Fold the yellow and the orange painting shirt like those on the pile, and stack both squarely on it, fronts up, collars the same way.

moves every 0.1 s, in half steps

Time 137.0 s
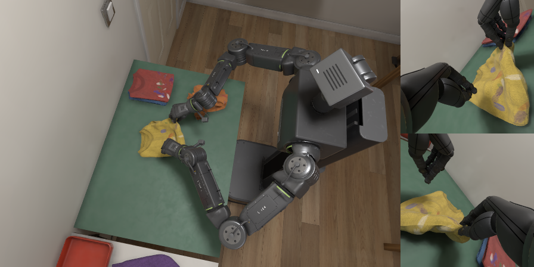C570 R487756355479598496404479481000t513531605i518544606m501545605r489539603l477540592e557720427 L482756323483598512582521447000t512458600i522458606m503461605r489457602l477455592e543719237

R504506502 L507502499t495532503i502474503m499473503r499476501l499479502
R506512500499500499500 L510504499499500499500t496535501i501473501m500469502r500475500l500475500
R508518500500500497500 L511506498t500523499i499483499m501481499r501482499
R511522500 L514508498497500497500t502511500i498488499m501491498r501491499l502490498
R513526499500500497500 L517510498496500496500i498491498m501497498r500495499l501495499
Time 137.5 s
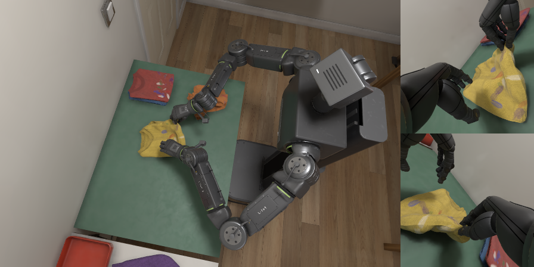C570 R488759355481598496404480481000t513531605i518544606m501545605r489539603l477540592e558722427 L484757322484598511582519446052t509494603i522430608m502429606r490431603l476428592e543719237

R513530499500500497500 L519512497496500496500t502500501i497496498
R513534499 L521514497496500496500
R513536499500500497500e504510496 L520516495497500494500t502499500i498501499
R514536498500500497500 L523516495497500494500
R514536498502500496500 L523516495496500493500
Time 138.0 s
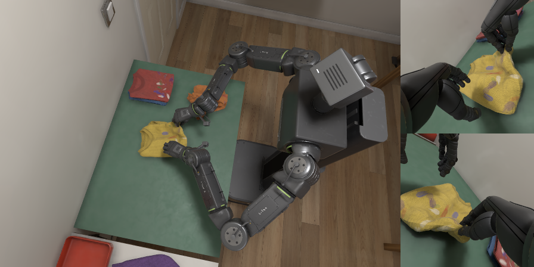C570 R491767355483598497403483481000t513531605i518544606m501545605r489539602l477540592e559725427 L488761321488599508583514446053t511493604i519428606m503428605r489428602l477426592e544719236

R514538498 L523516495
R514536498 L520514495496500496500t501500501
R514534498500500497500 L520514495496500496500i499501499
R513532499500500497500 L519514497496500496500
R513530499 L519512497496500496500
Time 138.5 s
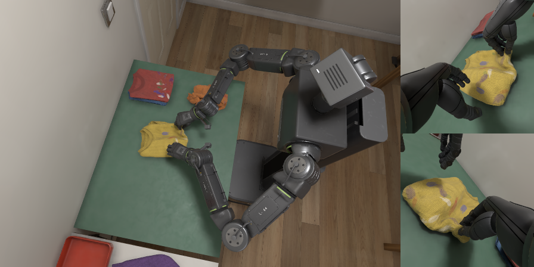C570 R493775354485599497403485481000t513531605i518544606m501545605r489539602l477540592e561728426 L492764320492600506583510446052t512494605i518429605m503428605r489428602l477426592e545720235

R510524499500500497500 L516510496496500496500
R508518500 L513508496
R506514500 L510506499
R506508500 L506502500499500499500
L504500502
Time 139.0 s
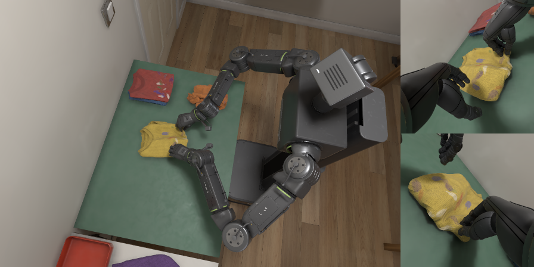C570 R494778354486599497403486481000t513531605i518544606m501545605r489539602l477540592e562730425 L494766319494600504584507446052t512493605i518429605m503428605r489428602l477426592e546720235

hold
R501500501
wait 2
L503500503t500498500i500502500m500502500r500502500l500501500
L503504506t500497500m500501500l500503500
L504508510500502500500t501488499i500507500m501503499l500502500
L505512514500504500500t500499500i500502500m500501500
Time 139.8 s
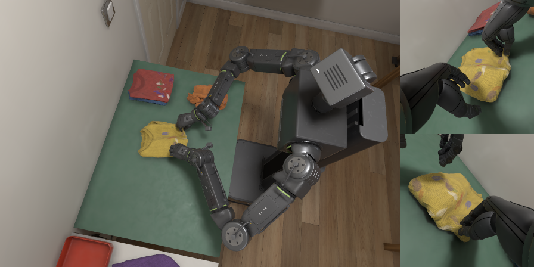C570 R494778354486599497403486481000t513531605i518544606m501545605r489539602l477540592e562730425 L494767320494600504583507445043t513487604i518433605m503430605r489430602l477429592e546721236

L506516519t500501500i500499500m500501500
L507518523500506500500
L507522523
L506524522500504500500e492512515
L505524517500504500500e492508512
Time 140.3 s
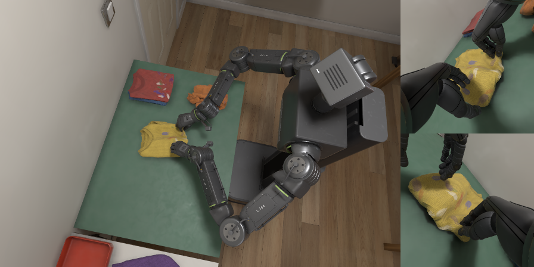C570 R494778354486599497403486481000t513531605i518544606m501545605r489539602l477540592e562730425 L495771325495600504581507442047t512490605i518431605m503430605r489430602l477429592e545724239

L502522511
L503522506
L503522503
L504524502
L503526500
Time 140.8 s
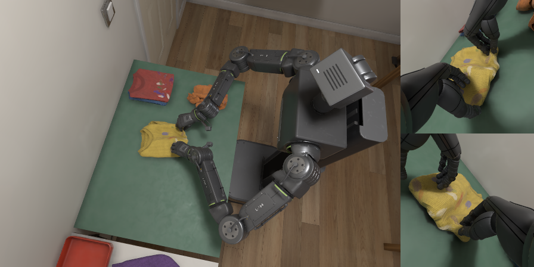C570 R494778354486599497403486481000t513531605i518544606m501545605r489539602l477540592e562730425 L495777326495600504581507442047t512490605i518431605m503430605r489430602l477429592e544725240

L503528500
L501526501
L501524501
L503522500
L503518500
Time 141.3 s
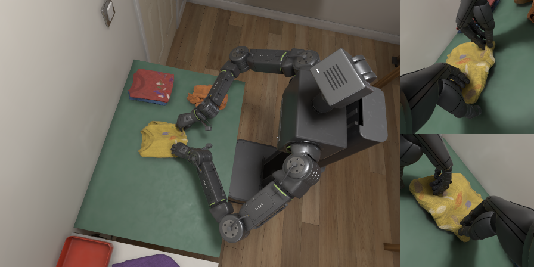C570 R494778354486599497403486481000t513531605i518544606m501545605r489539602l477540592e562730425 L495782326494600504581507442047t512490605i518430605m503430605r489430602l477429592e545728241

L503512500i500501500m500501500
L503510500
Lr500501500
hold
Li500501501m501501501
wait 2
Lr501500500
Lt500496500i500505500m500504501r500505500l500503500
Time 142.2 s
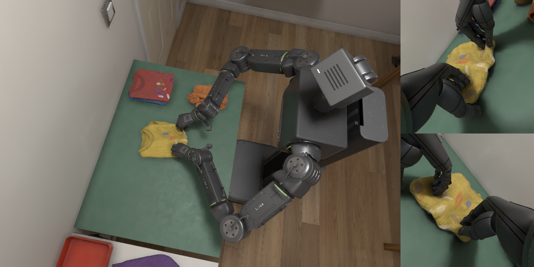C570 R495778354486599497403486481000t513531605i518544606m501545605r489539602l477540592e562730425 L495782326493600505581508442047t512490605i518431606m503431605r490430602l477429592e546728241

Lt500495500i500504500m500505500l500504500
Li500505500m500505500r500505500
Lt500496500m500505500r500505500l500503500
Lt500496500i500505500m500505500r500505500l500504500
Lt500496500i500505500m500505500r500505500
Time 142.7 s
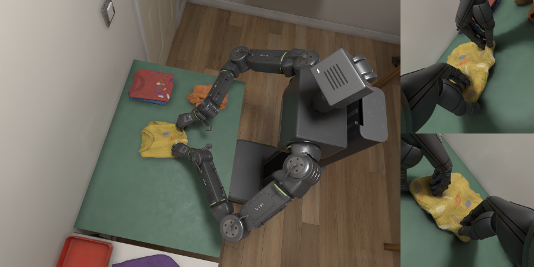C570 R495778354486599497403486481000t513531605i518544606m501545605r489539602l477540592e562730425 L495782326493600505581508442037t513484605i518433606m503434605r489439602l477435592e546728241

Lt500496500i500506500m500505500r500505500l500504500
Lt500496500m500505500r500505500l500504500
Lt500496500i500506500m500505500r500505500l500504500
Lt500496500i500506500m500505500r500505500l500504500
Lt500495500i500507499m500505500r500505500l500505500
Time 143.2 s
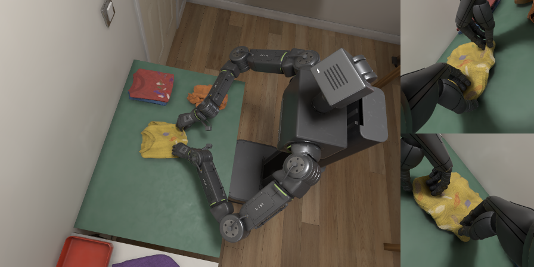C570 R495778354486599497403486481000t513531605i518544606m501545605r489539602l477540592e562730425 L495782326493600505581508442029t513479605i518436606m503438605r489446602l477441592e546728241

Lt500495500i500507499m500505500r500505500l500505500
Lt500496500i500507500m500505500r500505500l500506500
Lt500495500i500506500m500505500r500505500l500506500
Lt500495500i500501500m500505500r500505500l500506500
Lt500495500m500505500r500505500l500506500
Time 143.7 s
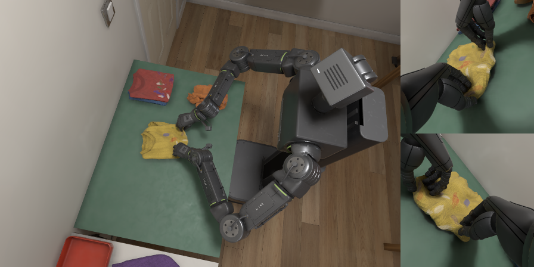C570 R495778354486599497403486481000t513531605i518544606m501545605r489539602l477540592e562730425 L495782326493600505581508442020t513473605i518438606m503442605r489452603l477450592e546728241

Lt500494499m500505500r500506500l500506500
Lt500493500m500501500r500506500l500506500
Lr500506499l500506500
Lt500494500r500506499l501506499
Lt500491499
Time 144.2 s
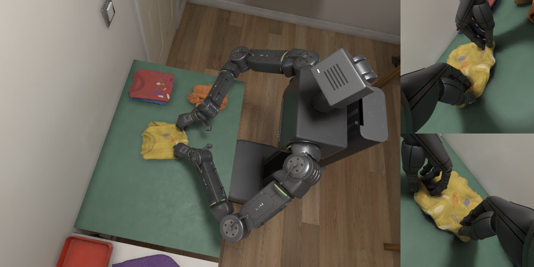C570 R495778354486599497403486481000t513531605i518544606m501545605r489539602l477540592e562730425 L495782326493600505581508442015t513468606i518437606m503442605r489460602l477459592e546728241

Lt500490498i500504500r500495500l499498500
Lt502478491i500511498m501506499r501486500l500485500
Lt504466482i500520495m501511497r501489500l500487500
Lt505464478i499523493m501513496
Lt504469480
hold
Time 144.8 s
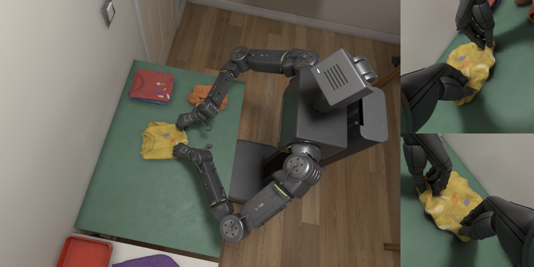C570 R495778354486599497403486481000t513531605i518544606m501545605r489539602l477540592e562730425 L495782326493600505581508442002t513456603i517441605m503443605r490449602l477447592e546728241

hold
R500498500 L501508499499500499500
R501496501 L500504497
R501494501 L499498499500500500500
R501492501 L497490497501498501500
R501488501 L494482497503498503500
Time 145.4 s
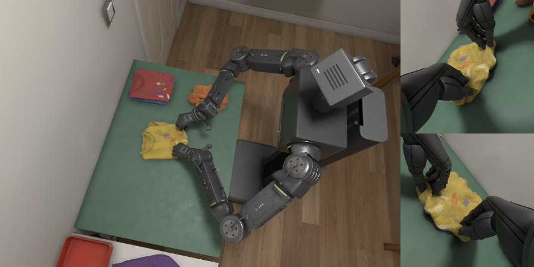C570 R494777354486599497403486481000t513531605i518544606m501545605r489539602l477540592e562730425 L495781326493600506581509442001t513456603i517441605m503443605r490449602l477447592e546728241

R501486501 L494476497503498503500
R503484503 L493470498503498503500
R503482503 L492468497503498506500
R500476503e493484504 L487464498503498506500
R496470504501500501500e490480504 L482458498503498506500
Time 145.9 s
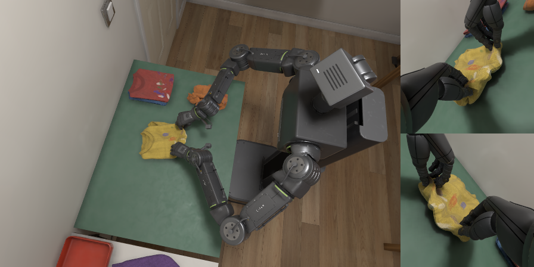C570 R494774355486599497403486481000t513531605i518544606m501545605r489539602l477540592e561729426 L492775325490599507581513443001t513456603i517441605m503443605r490449602l477447592e546726239

R490460504500500503500e488478505 L476450498504498504500
R486452505500500506500e488478505 L470446497505498506500
R481448506498500507500 L470444497505498506500
R481450506 L470446497504498507500
R484458506498500504500 L476456498
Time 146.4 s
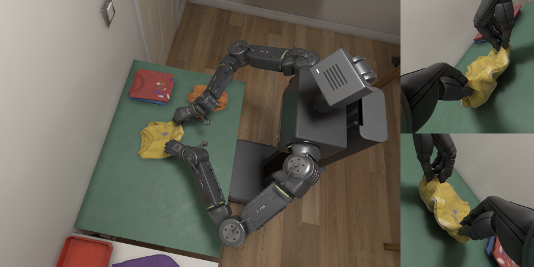C570 R490764356483598497403483481000t513531605i518544606m501545605r489539602l477540592e559724428 L486764324485598511581518445001t513456603i517441605m503443605r490449602l477447592e544722238

R488468505498500504500 L482468498501498504500
R496482504 L490482501
R499490501 L496490501
hold
hold
R501498501 L503498500
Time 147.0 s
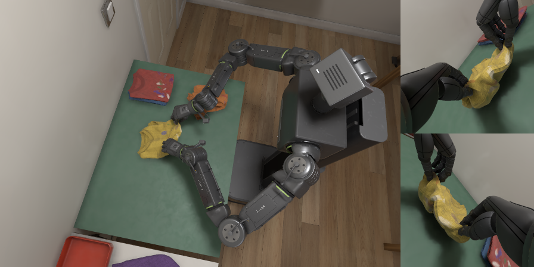C570 R489761356481598496404481481000t513531605i518544606m501545605r489539602l477540592e558722428 L484761324484598511582519446001t513456603i517441605m503443605r490449602l477447592e543721239

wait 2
R500496503 L499494501
R497490503 L496490501501500501500
R490482504500502503500 L489482502
R486474505 L484474504503498503500
R478466506500502506500 L477466505503498503500
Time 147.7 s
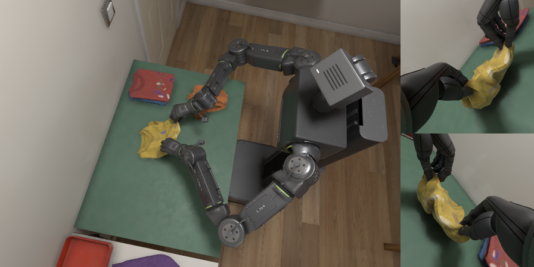C570 R487758357480598496404480482000t513531605i518544606m501545605r489539602l477540592e558721428 L482758324483598512582520446001t513456603i517441605m503443606r490449602l477447592e542720239

R474460507500502506500 L473458503503498506500
R470454509498502507500 L467452503503498506500
R468448510498502507500 L466450504504496507500e481478509
R466446510498502507500 L464446506504496507500e480478513
R466444510500502508500 L463444507504496507500
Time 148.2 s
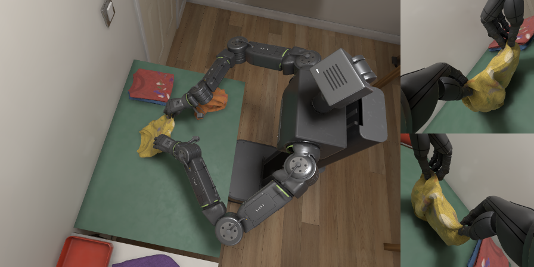C570 R480749358476597496404476483000t513531605i518544606m501545605r489539602l477540592e555717427 L474749325479597514582525448001t513456603i517441605m503443606r490448602l477447592e539716241

R466444510498502510500 L463444507504496507500
R467444508498502510500e486470497 L463444504504496507500
R470448509498502507500 L466448504504496507500
R471450507498502507500 L470450506504498507500
R473454509498502507500 L473454506504498507500
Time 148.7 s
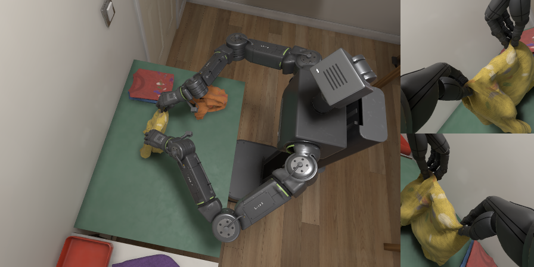C570 R473738360471596495406470485000t513531605i518544606m501545605r489539602l477540592e553711427 L466738326474595516582530451001t513456603i517441605m503443606r490448603l477447592e535713244

R476454509498502507500 L474454505503498506500
R477454507500502506500 L476454503503498506500
R477454507500502506500 L474452505503498506500
R476452506500502508500 L474452505504498507500
R474450507500502508500 L474450505504498507500
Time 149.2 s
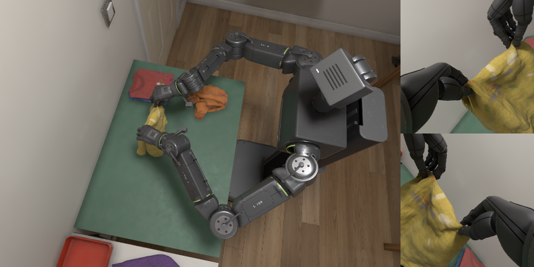C570 R467728361467594495407466486000t513532605i518544606m501545605r489539602l477540592e551707425 L460728327470594518581535453001t513456603i517441605m503443606r490448603l477447592e532710246

R474450507500502508500 L476450503504498507500
R476450509498502507500 L477450505503498506500
R478454506498502507500 L477452505503498506500
R480456508498502507500 L478456506503498506500
R481458506 L480458505503498506500
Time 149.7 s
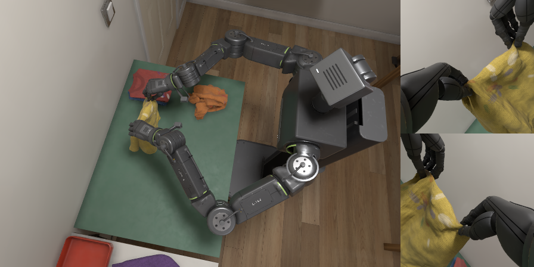C570 R461718363462592495409461488000t513532605i518544606m501545605r489539602l477540592e549703424 L454718328466592519580539455001t513456603i517441605m503443606r490448603l477447592e530707249

R484462506500502506500e492476494 L483462505503498506500
R486466505 L486466502e490484512
R488472505500502506500 L489472502503498503500e491486511
R493478504 L493478501503498503500e493488510
R497486503 L496486501e495496507
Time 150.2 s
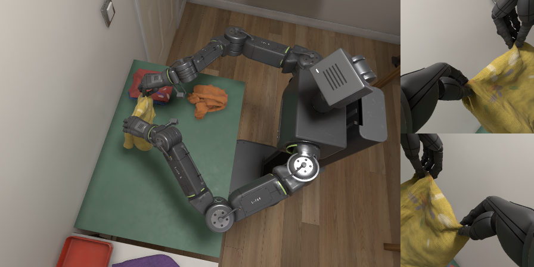C570 R457712364459591495410459489000t513532605i518544606m501545605r489539602l477540592e548699423 L451712329464591521580542456001t513456603i517441605m503443606r490448603l477447592e528704251

R499492501 L499492501e495498507
hold
hold
hold
hold
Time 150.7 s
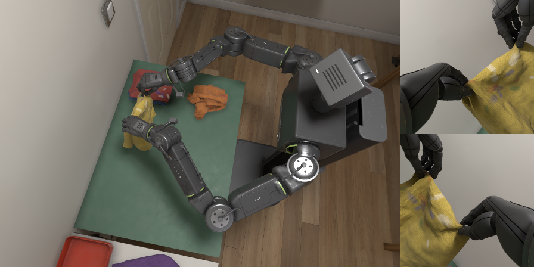C570 R457711364458591495410458489000t513532605i518544606m501545605r489539602l477540592e547698422 L450711329463591521580542457001t513456603i517441605m504443606r490448603l477447592e528704252

hold
hold
hold
hold
hold
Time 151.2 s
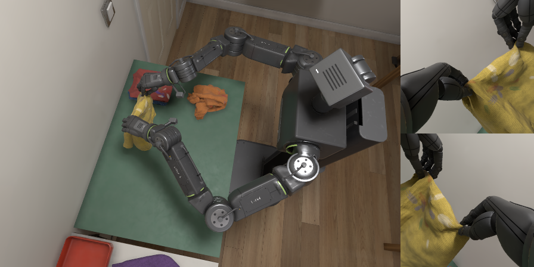C570 R457711364458591495410458489000t513532605i518544606m501545605r489539602l477540592e547698422 L450711329463591521580542457001t513456603i517441605m504443606r490448603l477447592e528704252

hold
hold
hold
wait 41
B500493500
B500481500
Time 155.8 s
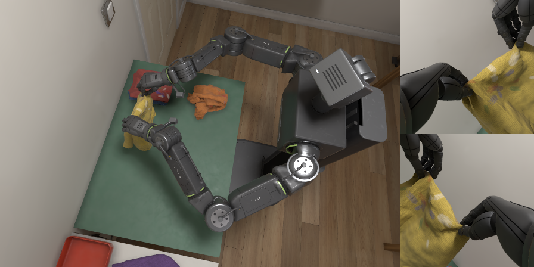C570 R457711364459591496410458489000t513532605i518544606m501545605r489539602l477540592e548698423 L450711330463591521580542457001t513456603i517441605m504443606r490448603l477447592e528704252

B501467500
B501455500
B501445500
B501440501
B501440501
